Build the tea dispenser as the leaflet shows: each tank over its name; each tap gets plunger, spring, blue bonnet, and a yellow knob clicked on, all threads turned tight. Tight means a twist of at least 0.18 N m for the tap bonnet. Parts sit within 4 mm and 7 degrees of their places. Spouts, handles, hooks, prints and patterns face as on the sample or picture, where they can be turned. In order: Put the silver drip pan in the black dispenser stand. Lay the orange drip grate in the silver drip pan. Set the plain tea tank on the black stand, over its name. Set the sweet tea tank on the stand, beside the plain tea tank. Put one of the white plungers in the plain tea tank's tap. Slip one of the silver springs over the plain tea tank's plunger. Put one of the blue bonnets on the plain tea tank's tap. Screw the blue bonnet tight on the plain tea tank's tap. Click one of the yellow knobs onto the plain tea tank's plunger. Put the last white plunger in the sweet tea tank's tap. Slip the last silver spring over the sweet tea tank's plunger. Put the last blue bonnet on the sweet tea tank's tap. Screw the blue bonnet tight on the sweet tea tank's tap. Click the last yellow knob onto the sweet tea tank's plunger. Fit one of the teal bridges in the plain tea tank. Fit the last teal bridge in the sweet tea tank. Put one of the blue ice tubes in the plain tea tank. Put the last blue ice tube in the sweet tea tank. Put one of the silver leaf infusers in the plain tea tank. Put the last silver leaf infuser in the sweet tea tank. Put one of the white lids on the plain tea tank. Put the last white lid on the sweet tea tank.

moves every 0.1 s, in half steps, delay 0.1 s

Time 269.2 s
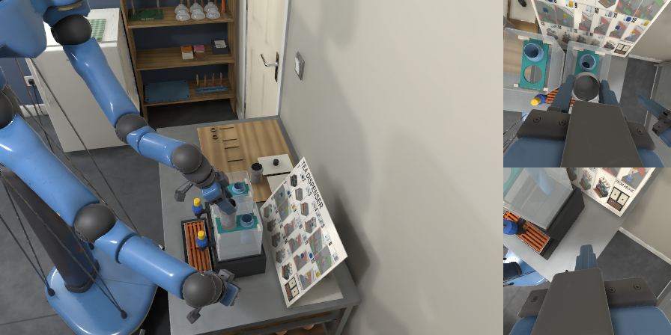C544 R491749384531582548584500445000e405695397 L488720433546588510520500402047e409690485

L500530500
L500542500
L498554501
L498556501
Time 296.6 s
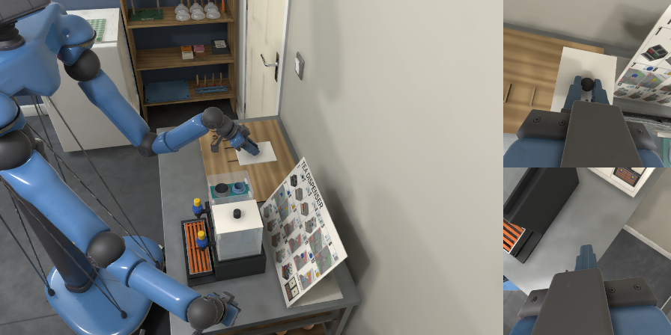C544 R491779384531582548584500445000e405724397 L506738518565575514521500402022e407743527

L458424440
L458430434
L458444422
L460462413
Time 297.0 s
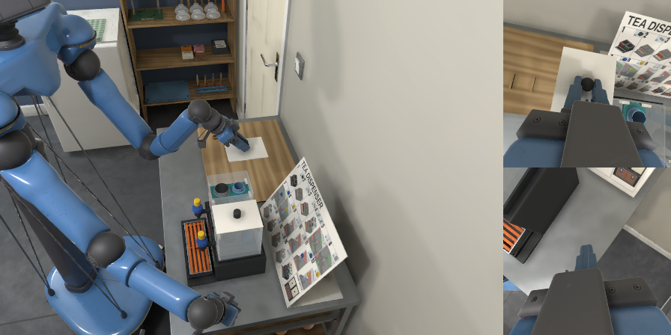C544 R491779384531582548584500445000e405724397 L497723503565575514521500402022e410739517

L463484405
L468504402
L473516402
L475520407499500498500
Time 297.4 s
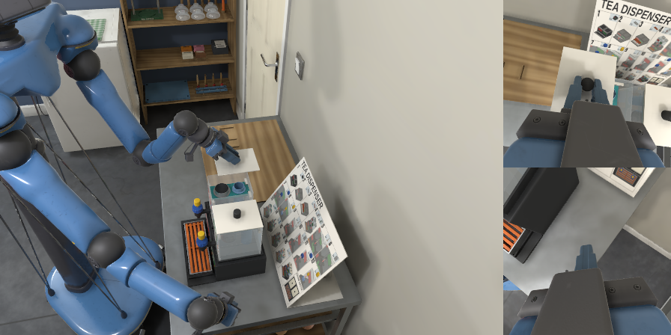C544 R491779384531582548584500445000e405724397 L490723482565575514521501402022e407736506

L480516425
L484510447
L491504473
hold
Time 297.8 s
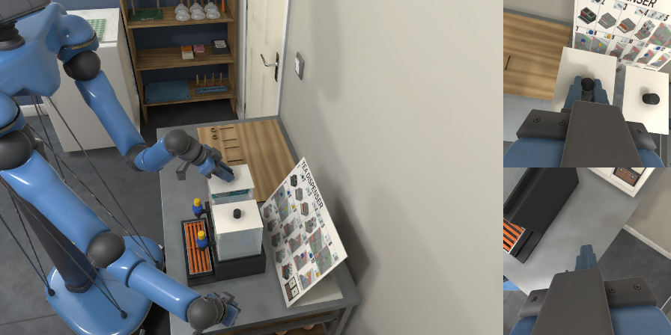C544 R491779384531582548584500445000e405724397 L486726469565574514521500402022e404736501

L501500502
L501500502
hold
hold
L497510499498502501500
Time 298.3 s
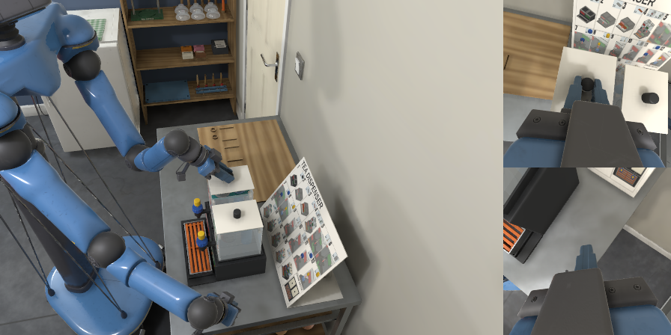C544 R491779384531582548584500445000e405724397 L487726469565574514521500402022e404736501

L497522499497502504500
L500522500
L501518502
L500512500
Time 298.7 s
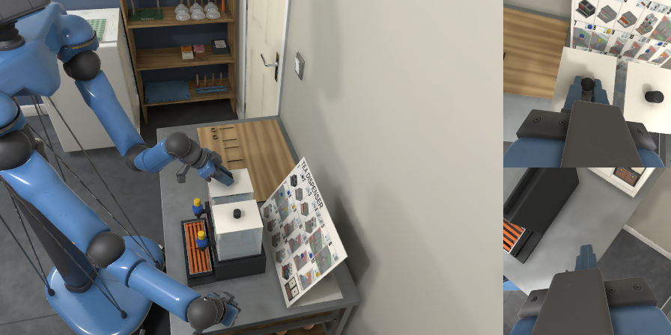C544 R491779384531582548584500445000e405724397 L486730469564576513520499402022e403737502

hold
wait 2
R500500500500500500540 L500502500498500501514
R500500500500500500540
R500500500500500500540
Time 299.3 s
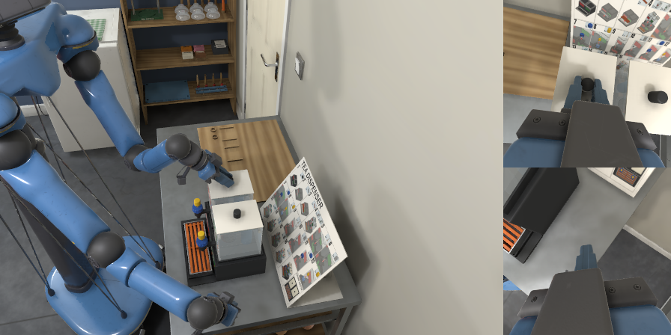C544 R491779384531582548584500445000e405724397 L486731469564575513520499402022e402737502

R500500500500500500540
R500498500500500500540
R500498500500500500540
R500500500500500500528
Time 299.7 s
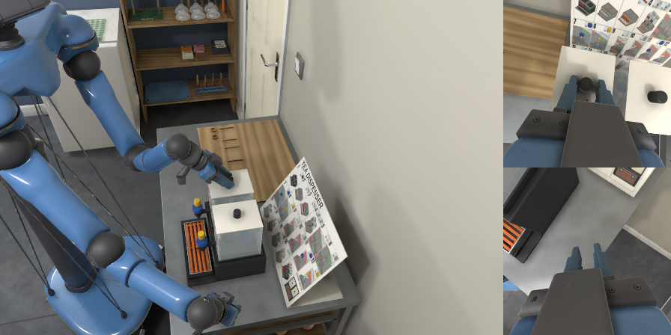C544 R491779384531582548584500445039e405724397 L486731469564576512520499402036e403737502

hold
hold
hold
L498496501
L488478499
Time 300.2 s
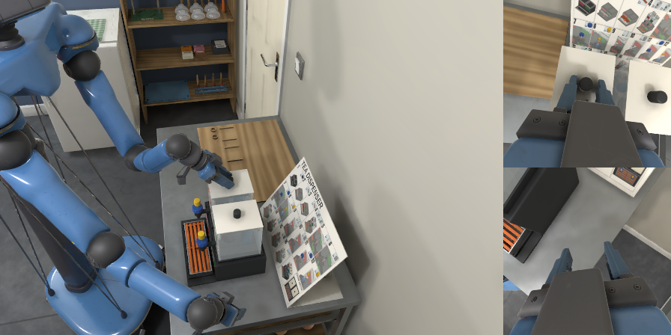C544 R491779384531582548584500445060e405724397 L486731469564576512520499402036e403737502

L478454496501500497524
L470430493504500489500
L464418491504500482500
L470430493503500483500
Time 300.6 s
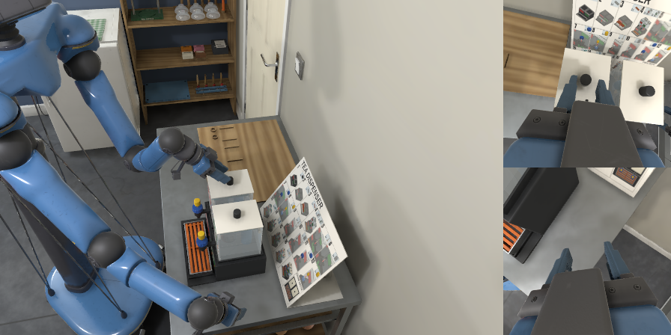C544 R491779384531582548584500445060e405724397 L481719468568572513520499402036e402735498

L479452497503500487500
L491474500503500492500
L498492501
hold
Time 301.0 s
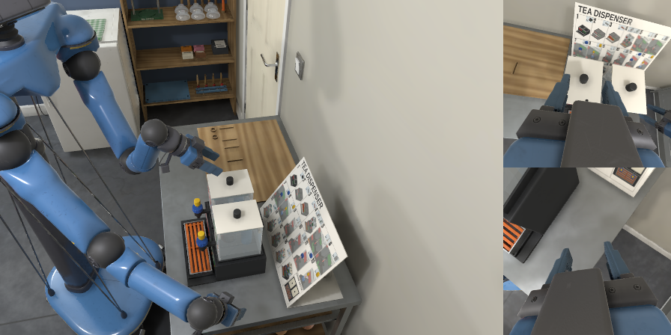C544 R491779384531582548584500445060e405724397 L477710467574566514520499402060e401734495

hold
hold
hold
hold
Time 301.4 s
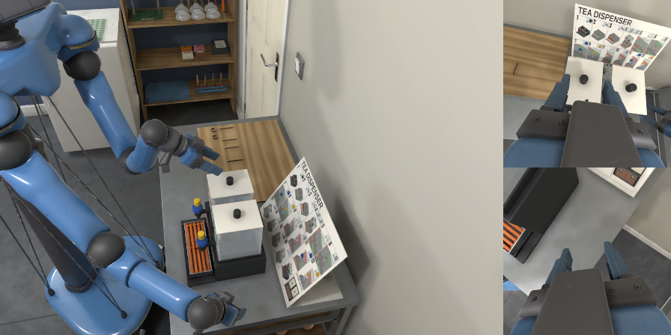C544 R491779384531582548584500445060e405724397 L477710467574565514520499402060e401734495

hold
hold
hold
hold
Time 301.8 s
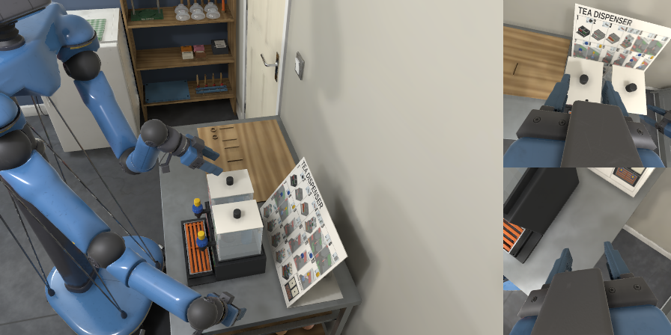C544 R491779384531582548584500445060e405724397 L477710467574566514520499402060e401734495

done
